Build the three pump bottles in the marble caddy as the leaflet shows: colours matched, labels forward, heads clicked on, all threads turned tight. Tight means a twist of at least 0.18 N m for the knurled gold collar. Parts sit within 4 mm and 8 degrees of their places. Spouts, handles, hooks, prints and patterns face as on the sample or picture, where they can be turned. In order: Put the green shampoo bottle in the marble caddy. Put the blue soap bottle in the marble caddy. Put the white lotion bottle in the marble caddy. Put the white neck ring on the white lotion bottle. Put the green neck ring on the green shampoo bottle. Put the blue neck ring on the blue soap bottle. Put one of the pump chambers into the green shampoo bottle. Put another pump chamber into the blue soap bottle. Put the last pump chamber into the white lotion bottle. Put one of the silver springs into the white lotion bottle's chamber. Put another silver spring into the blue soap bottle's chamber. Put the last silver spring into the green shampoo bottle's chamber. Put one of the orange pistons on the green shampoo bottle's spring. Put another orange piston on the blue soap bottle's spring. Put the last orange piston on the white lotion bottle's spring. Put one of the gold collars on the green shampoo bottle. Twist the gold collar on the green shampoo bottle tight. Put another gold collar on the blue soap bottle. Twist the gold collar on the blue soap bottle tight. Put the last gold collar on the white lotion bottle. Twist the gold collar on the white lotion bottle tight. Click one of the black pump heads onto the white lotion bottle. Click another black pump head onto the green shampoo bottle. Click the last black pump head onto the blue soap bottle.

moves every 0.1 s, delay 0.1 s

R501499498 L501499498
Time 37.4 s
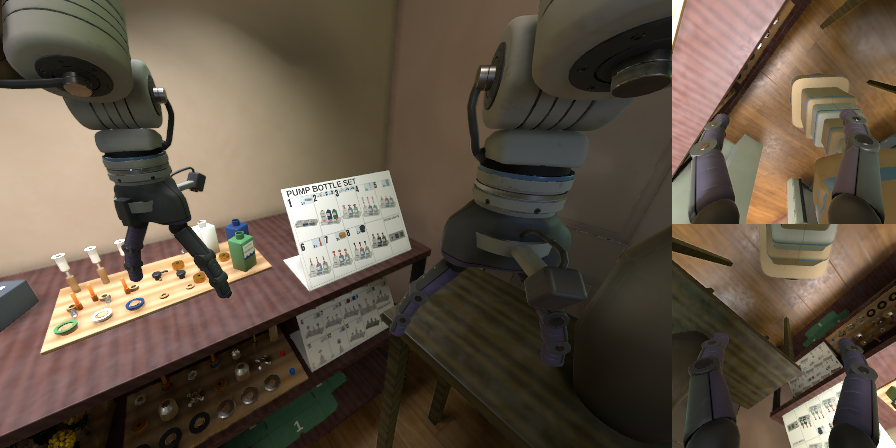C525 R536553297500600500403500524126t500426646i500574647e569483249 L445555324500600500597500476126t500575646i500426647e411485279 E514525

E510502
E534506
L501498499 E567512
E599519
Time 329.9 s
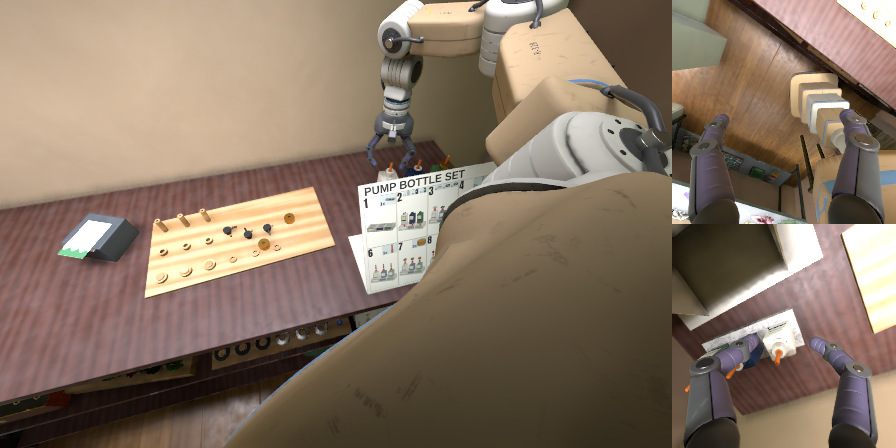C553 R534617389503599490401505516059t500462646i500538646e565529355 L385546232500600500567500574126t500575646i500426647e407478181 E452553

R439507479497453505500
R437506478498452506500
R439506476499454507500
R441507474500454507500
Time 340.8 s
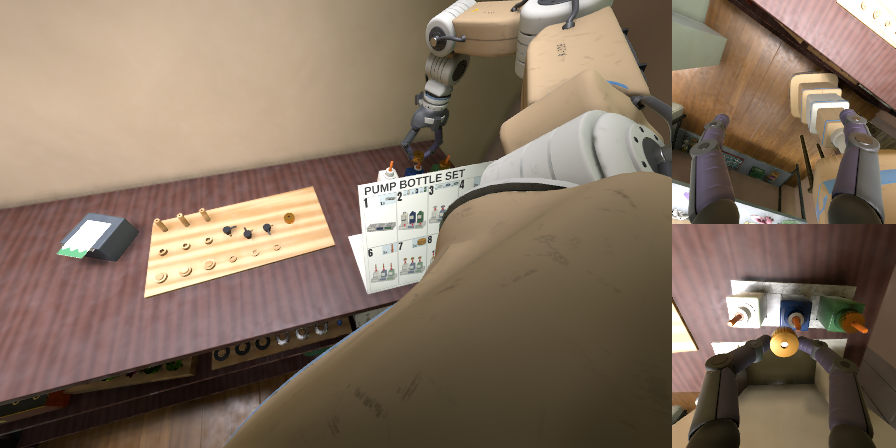C553 R561617400500600500599500517025t500479645i500521646e576528351 L385545231500600500567500574126t500575646i500426647e407477181 E452553

R504500502
R504500502
R504501501e498506503
R504501501
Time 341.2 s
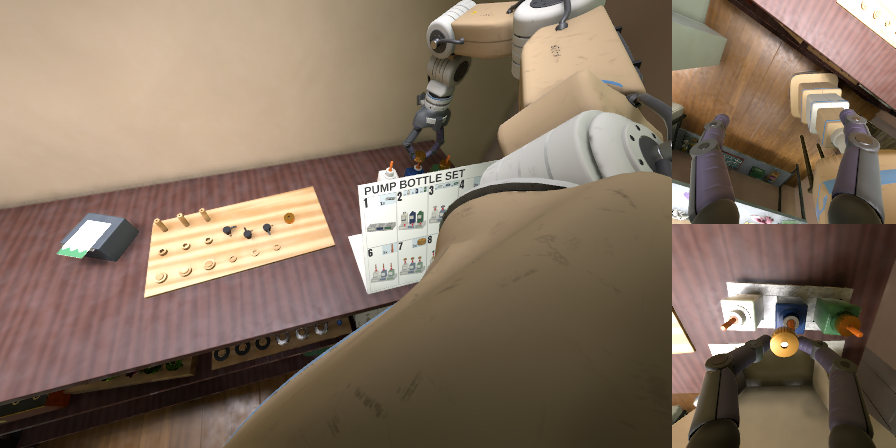C553 R563618401500600499599500517025t500479645i500521646e574529352 L385545231500600500567500574126t500575646i500426647e407477181 E452553

R504502501
R503502501
R502502500
R502502500
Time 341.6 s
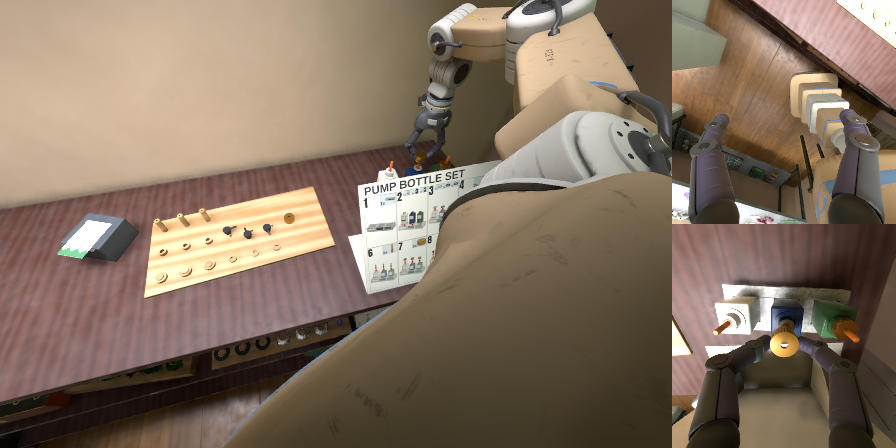C553 R564619403500600499599500517025t500479645i500521646e573531353 L385545231500600500567500574126t500575646i500426647e407477181 E452553

R501503499
R501504498
R500504498
R500503498
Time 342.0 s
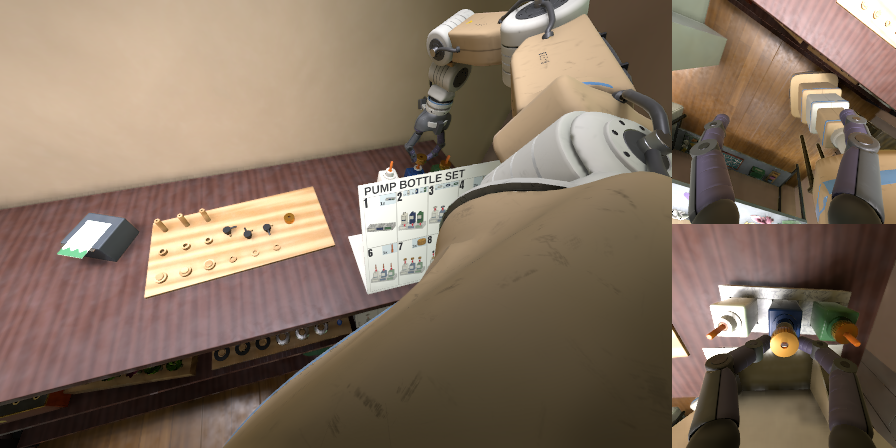C553 R565622403500600499599500517025t500479645i500521646e573532353 L385545231500600500567500574126t500575646i500426647e407477181 E452553

R500503498
R500504498
R500504498
R501504498
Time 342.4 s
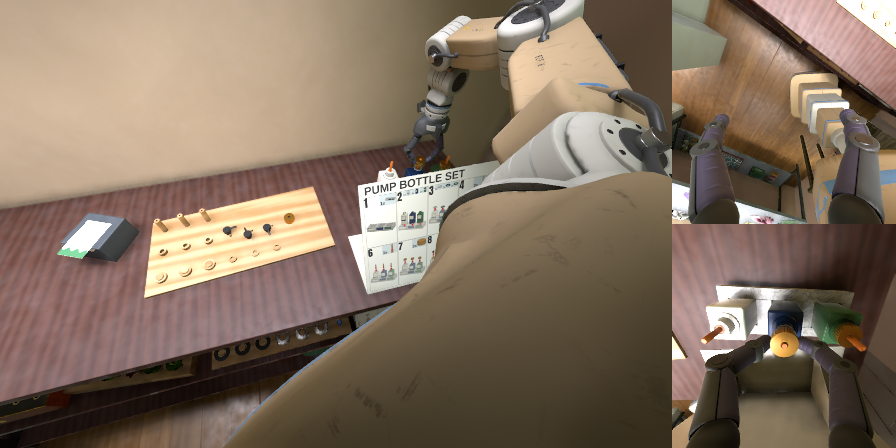C553 R565624403500600500599500517025t500479645i500521646e572533353 L385545231500600500567500574126t500575646i500426647e407477181 E452553

R501503498
R500503498
R500502498
R500500498
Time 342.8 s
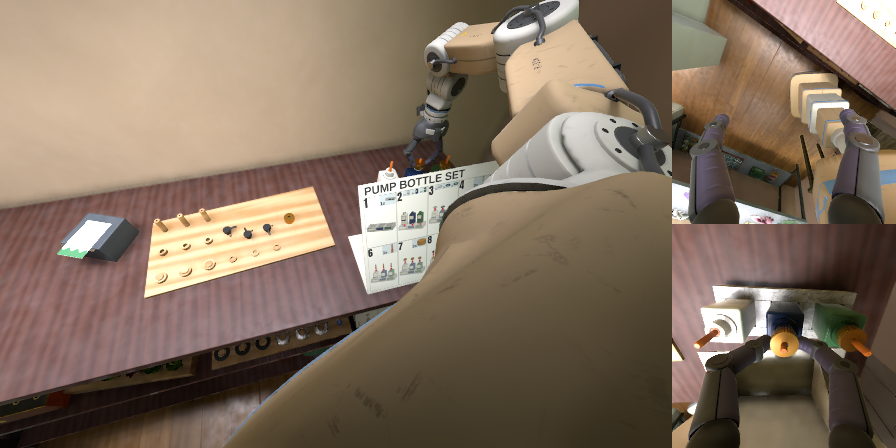C553 R565626403500600500599500517025t500479645i500521646e572534353 L385545231500600500567500574126t500575646i500426647e407477181 E452553

hold
hold
R500498498501504500500
R500498498501522500500
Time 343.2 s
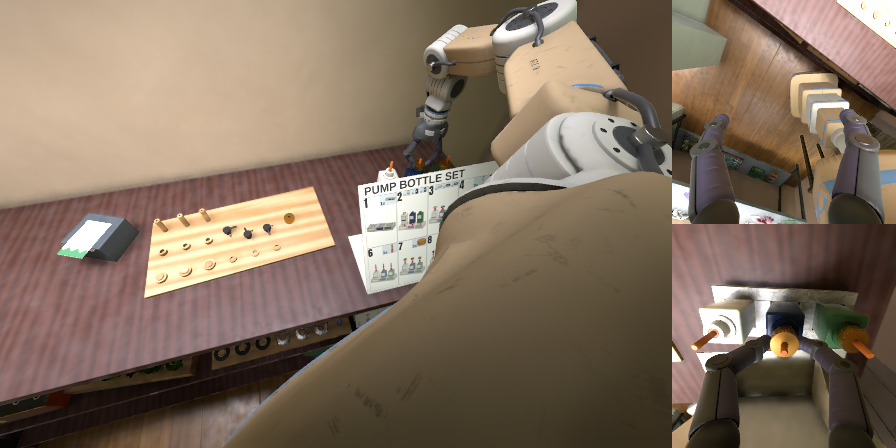C553 R565627403500600500599500516025t500479645i500521646e572534353 L385545231500600500567500574126t500575646i500426647e407477181 E452553

R500499498500542500500
R501499498500552500500
R500499498500554500500
R500499498500553500500
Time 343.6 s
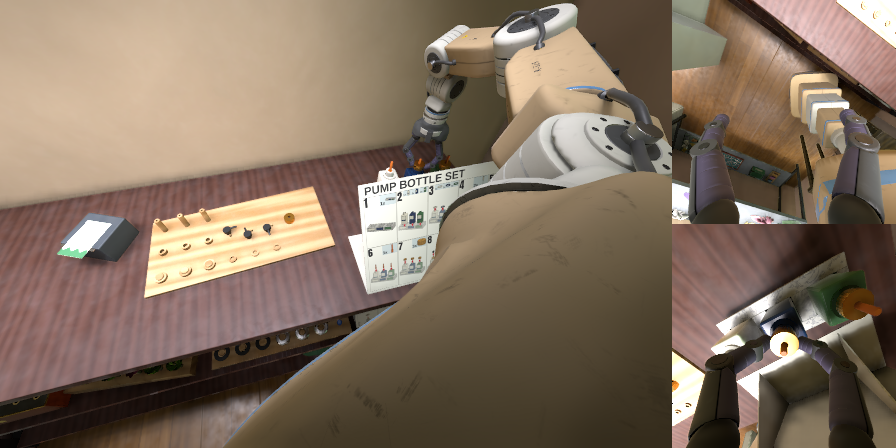C553 R565627403500600500590500456025t500479645i500521646e572535353 L385545231500600500567500574126t500575646i500426647e407477181 E452553

R500499498500554500500
R500499498500555500500
R501500498500554500500
R500499498500553500500
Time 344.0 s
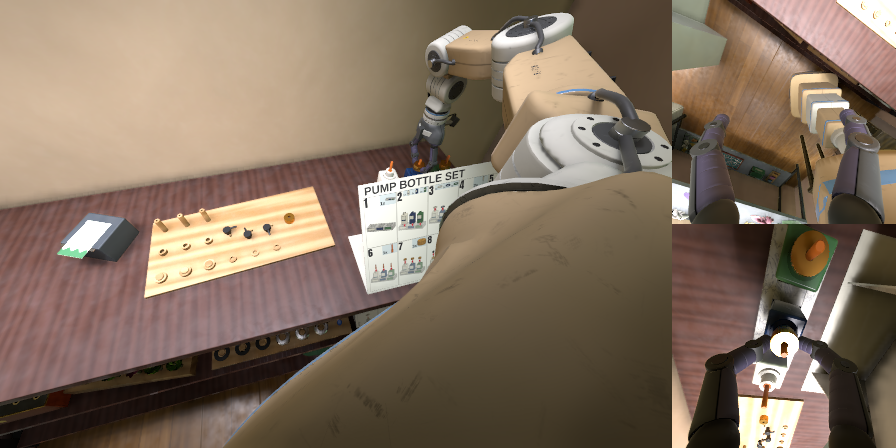C553 R565628403500600500530500404025t500479645i500521646e572537353 L385545231500600500567500574126t500575646i500426647e407477181 E452553

R500499498500554500500
R500499498500553500500
R500499497500554500500
R500499498500554500500
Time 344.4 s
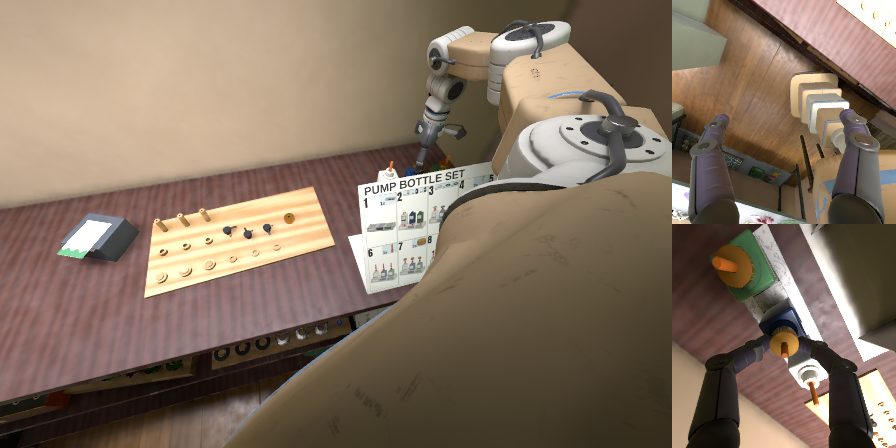C553 R565628403500600500451500413025t500479645i500521646e571539353 L385545231500600500567500574126t500575646i500426647e407477181 E452553

R500499498500553500500
R500499497500553500500
R500499497500554500500
R500499498500553500500
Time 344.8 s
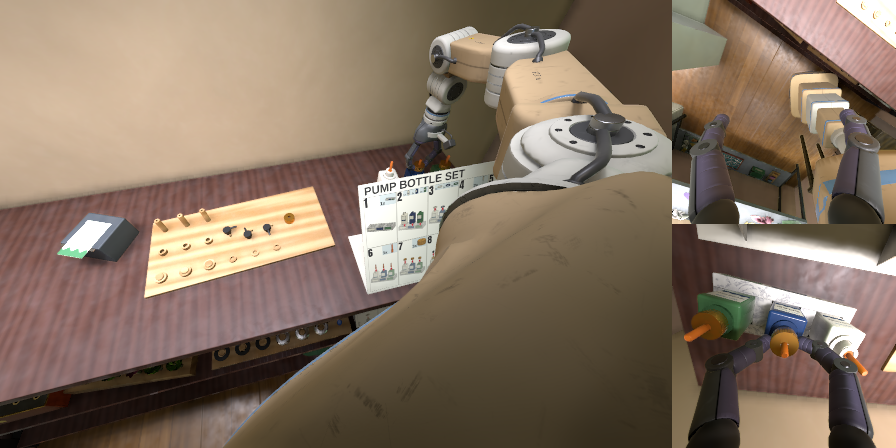C553 R565628403500600500403500475025t500479645i500521646e572541353 L385545231500600500567500574126t500575646i500426647e407477181 E452553

R500500498500554500500
R499499498500555500500
R499499497500554500500
R499499497500553500500
